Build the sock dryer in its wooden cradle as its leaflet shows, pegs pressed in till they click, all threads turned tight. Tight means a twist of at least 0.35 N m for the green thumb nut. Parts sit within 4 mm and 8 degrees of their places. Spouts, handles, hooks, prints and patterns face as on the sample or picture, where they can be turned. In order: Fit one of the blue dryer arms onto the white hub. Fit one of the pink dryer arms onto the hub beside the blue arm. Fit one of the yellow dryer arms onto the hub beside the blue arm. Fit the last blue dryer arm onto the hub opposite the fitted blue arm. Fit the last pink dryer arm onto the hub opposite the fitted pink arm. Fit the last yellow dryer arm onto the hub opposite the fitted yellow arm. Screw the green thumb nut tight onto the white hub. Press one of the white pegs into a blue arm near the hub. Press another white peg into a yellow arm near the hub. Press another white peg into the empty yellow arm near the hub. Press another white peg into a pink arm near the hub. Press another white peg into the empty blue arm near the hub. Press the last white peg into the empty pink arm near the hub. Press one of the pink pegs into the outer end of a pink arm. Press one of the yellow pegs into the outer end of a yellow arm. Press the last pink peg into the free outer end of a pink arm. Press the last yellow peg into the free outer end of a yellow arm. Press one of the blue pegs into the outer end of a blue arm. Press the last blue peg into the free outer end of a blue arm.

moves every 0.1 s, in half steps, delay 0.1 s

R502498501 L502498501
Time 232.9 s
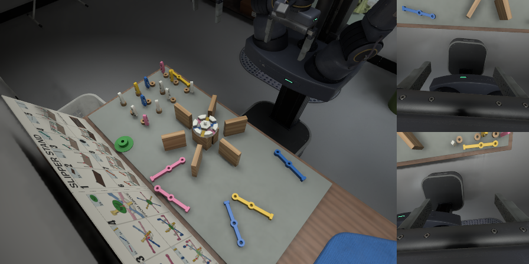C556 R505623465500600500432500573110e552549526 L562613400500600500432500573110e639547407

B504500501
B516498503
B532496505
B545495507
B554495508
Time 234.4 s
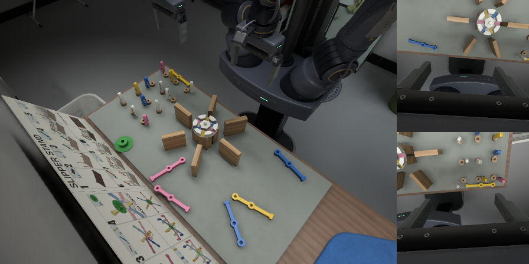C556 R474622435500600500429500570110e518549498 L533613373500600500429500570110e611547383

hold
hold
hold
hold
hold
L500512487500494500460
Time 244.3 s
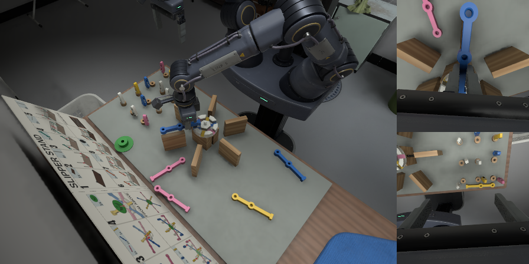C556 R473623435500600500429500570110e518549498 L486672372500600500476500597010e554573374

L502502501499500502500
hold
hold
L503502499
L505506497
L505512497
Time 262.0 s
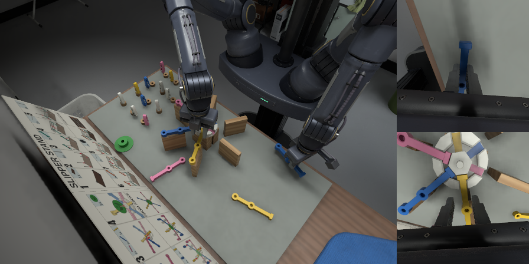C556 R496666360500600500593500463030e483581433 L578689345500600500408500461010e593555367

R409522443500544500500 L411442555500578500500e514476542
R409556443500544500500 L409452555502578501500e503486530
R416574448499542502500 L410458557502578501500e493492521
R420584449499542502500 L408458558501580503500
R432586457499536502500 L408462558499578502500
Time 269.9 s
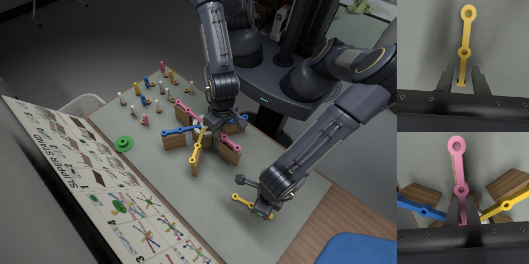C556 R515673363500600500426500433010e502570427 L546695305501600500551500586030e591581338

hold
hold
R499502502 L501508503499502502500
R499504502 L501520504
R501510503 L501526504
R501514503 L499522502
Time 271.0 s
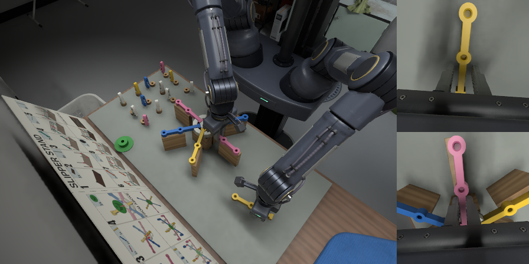C556 R514678363500600500426500433010e501572425 L546701305500600500551500586030e590584336

hold
R501500503500498500540 L499498502502500501470
R501500503500498500540
R501500503501500498540
R499500502499500497540
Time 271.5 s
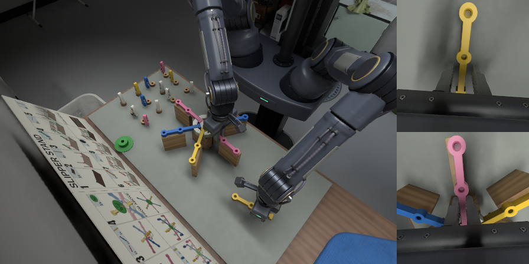C556 R515678363500600500427500432022e501572425 L546701305500600501551500586029e591585336

R499498502498500499531
hold
hold
hold
R501488503 L499488502
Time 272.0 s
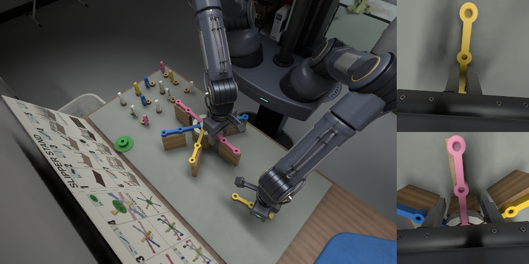C556 R515678363500600500426500432060e501572425 L546701305500600501551500586010e591585336

R501470503 L499468502
R488446505500498500500 L498440508497506501500
R464424507500494500500 L495412515497512501500
R432430510500488500500 L488396532500520500500
R398454511500484500500 L480388550501528498500
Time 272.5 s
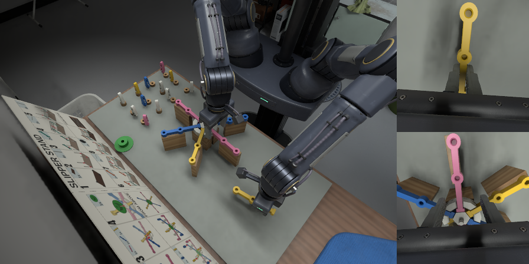C556 R508664364500600500430500429060e499567432 L545684308499600500558501581010e595575342

R376486514500482500500 L470398572501534498500
R369504516500480500500 L463414589500538500500
R371514515500480500500 L457432602500542500500
R369522515499480502500 L454444611500546500500
R369528515499480502500 L452456617501548498500
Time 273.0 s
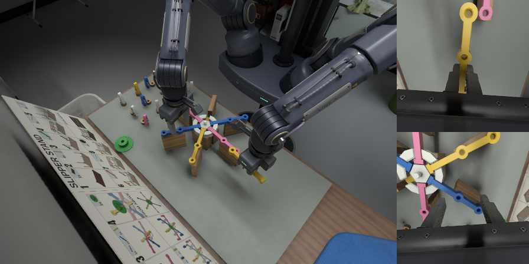C556 R474665367501600500443500418060e485574438 L535663331499600499583501556010e598563354

R371530515499480502500 L451464619500548500500
R374534514500480500500 L449474620502548501500
R376538514500480500500 L448480622502548501500
R380546514499480502500 L451488621500548500500
R381554512499480502500 L450494623500548500500
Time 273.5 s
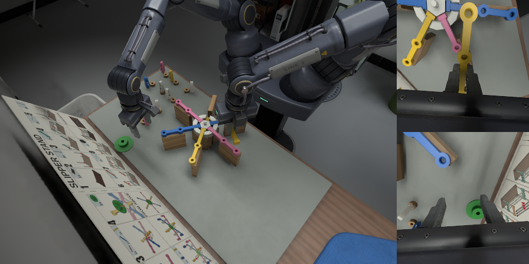C556 R441675370501600500459501409060e473591437 L521657362499600499599501515010e590560360

R396562510499484502500 L451506621500548500500
R417568509499486502500 L450520616502548501500
R446566506499490502500 L456538604502544501500
R474554502499494502500 L468556578500534500500
R494536500 L482562551500524500500
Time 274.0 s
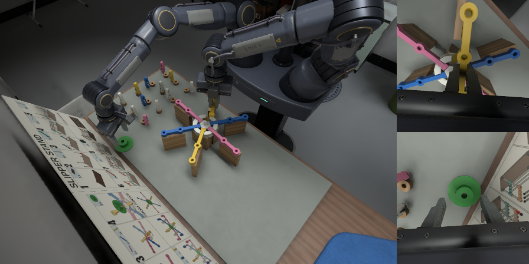C556 R421692372501600500469500405060e468612431 L509664389500600500597500476010e571565364

L494554525
R503500499 L500534506501504503500
L502514501
hold
L502498501500500500500
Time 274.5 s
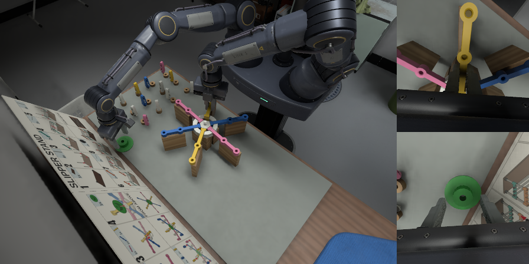C556 R421694371500600500469500405060e468613431 L508672392500600500595500470010e566569364

hold
hold
L503498499
R506498500 L503498497
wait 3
R501508503 L504502501
R501518503 L503506503
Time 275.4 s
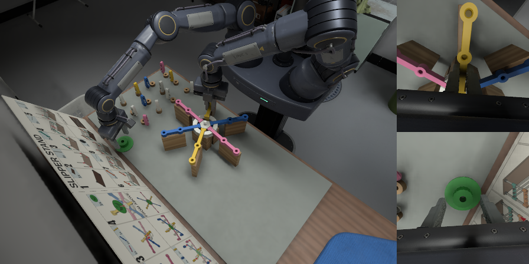C556 R422694371500600500469500405060e468613431 L508672392500600500595500470010e566569364

R501526503 L503514503
R502522501 L502518501
R502514501 L502520501
L502518501
L502512501
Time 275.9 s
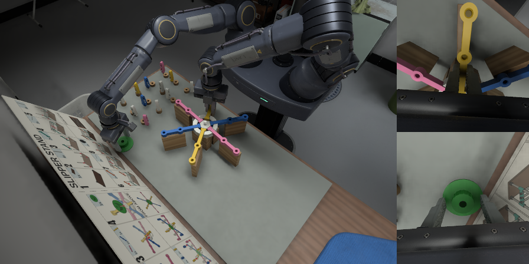C556 R422699371500600500469500405060e468616430 L508677392500600500595500470010e564571364

L502508501
hold
hold
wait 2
R502498501500500500460 L502500501498500499522
R502498501500500500460
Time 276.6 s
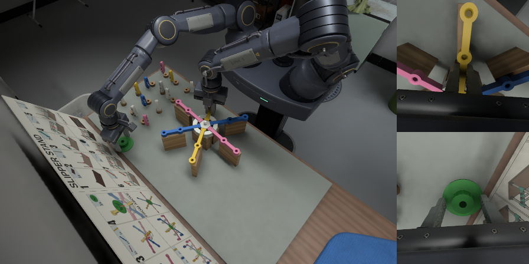C556 R421699371500600500469500405060e468616430 L508678392500600500595500470010e563571364

R504498501500500500460
hold
R502498501500500500460
R502498501500500500463
hold
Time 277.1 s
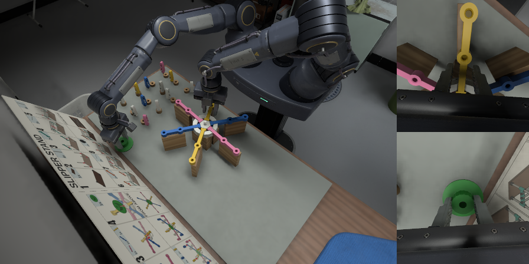C556 R422699371500600500469500405036e468616430 L508678392500600500595500470032e563571364

hold
R502486501500498500500 L504488499
R504468501 L504470499
R512438502499490502500 L508446494499494502500
R527410502500478500500 L518420485499480502500
R551396504500466500500 L540420460500460500500
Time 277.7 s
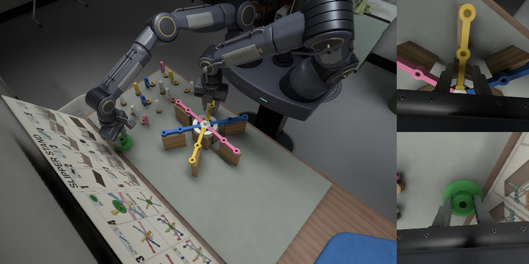C556 R423691371500600500474500403036e468607433 L509670391499600499596500473032e570566365

R580400505500454500500 L566442431500442500500
R603414506500444500500 L585468412500430500500
R616432506501438498500e523422541 L590480409502426501500
R626444507501434498500e522434536 L591484406501422498500
R630458508500434500500 L591484407501424498500
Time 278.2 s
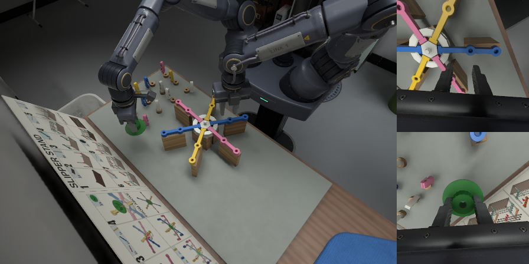C556 R446669373500600500521500402036e474583444 L527659372499600500595501530032e595556365

R632466507500432500500 L591484407500424500500
R632472507501432498500 L591486407500426500500
R637476506501430498500 L592486404498424499500
R634482508501432498500 L589486407498424499500
R628494508500436500500 L589488407500424500500
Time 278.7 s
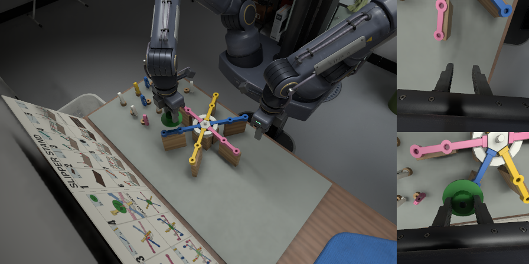C556 R481661375500600500574500433036e481572448 L551655347499600500554501584032e614552370

R615508508500442500500 L590492405501424498500
R587522505501454498500 L591498406501424498500
R549532503501472498500 L589504407498424499500
R518530502 L580514416498432499500
R505514504500498500500 L563528434498444499500
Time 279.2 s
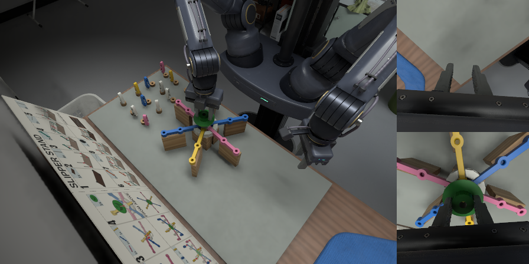C556 R503666376500600500595500468036e483573443 L575655322499600500488500599032e619552370

L543520459498460499500
R499498502 L518490485500478500500
L504474499500490500500
L499482504
hold
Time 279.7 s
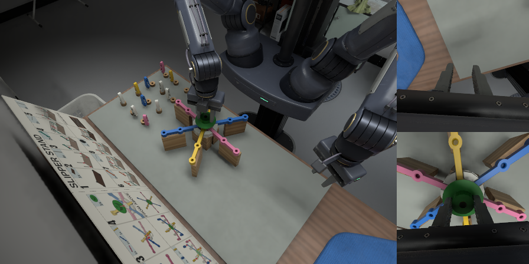C556 R503667376500600500595500468036e483573443 L582655315499600500463500593032e619553369

L499498502
hold
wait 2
R499500504 L499498504
hold
L499498504
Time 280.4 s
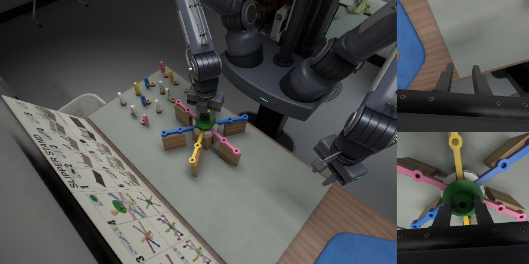C556 R503667376500600500595500468036e483573443 L582655315500600500463500593032e619553369

R499498504
hold
hold
R502502501
R502504501
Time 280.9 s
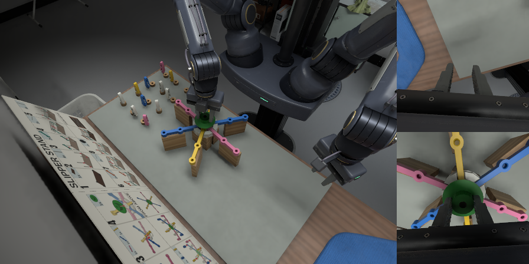C556 R503667376500600500595500468036e483573443 L582655315500600500463500593032e619553369

R500508500
R499510502
R501510503
R501510503
R501510503
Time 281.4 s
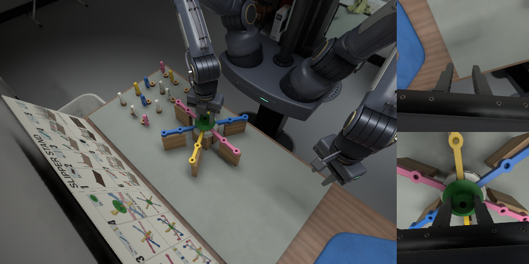C556 R503670376500600500595500468036e482574442 L582655315500600500463500593032e619553369

R499510502
R499508502
hold
R501498503
hold
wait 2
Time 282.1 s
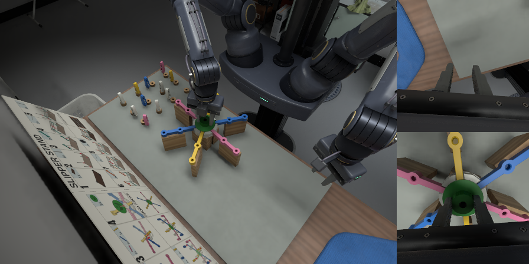C556 R503671376500600500595500468036e482575441 L582655315500600500463500593032e619553369

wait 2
R499500502500516500500
R499502502500536500500
R499504502500568500500
R499504502500596500500
R499504502500610500500
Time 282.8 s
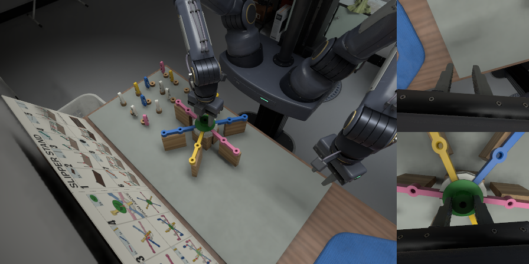C556 R503671376500600500571500430036e485572440 L582655315500600500463500593032e619553369

R499504502500614500500
R499502502500616500500
R499502504500616500500
R499502504500612500500
R499502504500616500500
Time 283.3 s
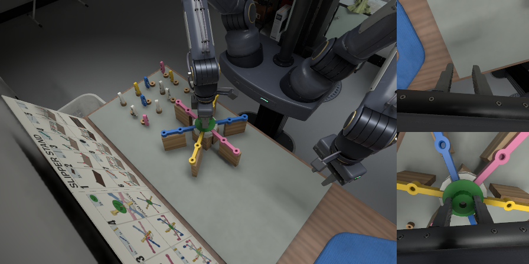C556 R503671376500600500478500402036e493567439 L582655315500600500463500593032e619553369

R501502504500616500500
R501502504500616500500
R501502504500616500500
R501502504502614501500
R501502504502616501500
